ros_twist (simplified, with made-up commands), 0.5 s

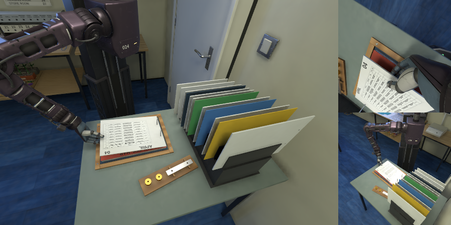R 224 -329 56, 79 58 -19, -6 -25 -97, 9, tips 13 29 104, 19 52 105, 4 50 105, -11 47 103, -23 48 92. Base. Camera 703 -518 660, -39 61 -70, 81 59 6

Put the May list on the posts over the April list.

twist: {linear: {x: -0.047, y: -0.061, z: 0.067}, angular: {x: -0.21, y: -0.13, z: 0.11}}
gripper: {position: 0.011}
thumb: {thumb_x: -0.002, thumb_y: -0.002, thumb_z: 0.000}
index: {index_x: 0.000, index_y: 0.000, index_z: 0.000}
middle: {middle_x: 0.000, middle_y: 0.004, middle_z: 0.000}
ring: {ring_x: -0.001, ring_y: 0.013, ring_z: 0.000}
little: {little_x: 0.000, little_y: 0.012, little_z: 0.000}
cmd_vel: {linear: {x: 0.000, y: 0.000}, angular: {z: 0.000}}
